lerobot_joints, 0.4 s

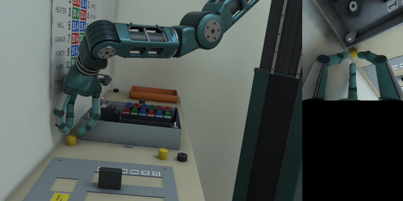R joints 7 41 48 -46 -84 -82, 607 -157 49, 14 -11 -98, 16 98 -9, 31, tips 0 -23 152, 21 12 152, -20 12 153. Torso joints 763. Base. Camera 901 513 300, -61 -76 -23, -79 60 10
{"j1.pos": 7.0, "j2.pos": 40.8, "j3.pos": 47.8, "j4.pos": -45.7, "j5.pos": -83.9, "j6.pos": -81.7, "grip.pos": 21, "thumb_x.pos": 0.0, "thumb_y.pos": -23.5, "thumb_z.pos": 151.9, "index_x.pos": 20.6, "index_y.pos": 11.9, "index_z.pos": 152.4, "middle_x.pos": -20.3, "middle_y.pos": 11.7, "middle_z.pos": 152.6, "t1.pos": 762.9, "forward.pos": 0.0, "left.pos": 0.0, "turn_left.pos": 0.0}

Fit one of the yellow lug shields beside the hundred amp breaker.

{"j1.pos": 7.0, "j2.pos": 42.0, "j3.pos": 40.7, "j4.pos": -46.3, "j5.pos": -79.7, "j6.pos": -77.3, "grip.pos": 21, "thumb_x.pos": 0.0, "thumb_y.pos": -23.6, "thumb_z.pos": 152.0, "index_x.pos": 20.9, "index_y.pos": 11.3, "index_z.pos": 152.4, "middle_x.pos": -20.5, "middle_y.pos": 11.5, "middle_z.pos": 152.5, "t1.pos": 762.9, "forward.pos": 0.1, "left.pos": 0.0, "turn_left.pos": 0.0}
